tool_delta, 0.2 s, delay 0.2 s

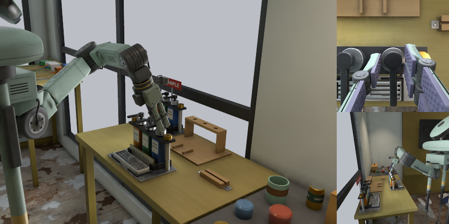R -21 383 1039, 32 92 24, 59 0 -81, 31. Camera 545, 1 32 95, 100 -2 0

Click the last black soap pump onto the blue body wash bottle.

R515494443500500500529
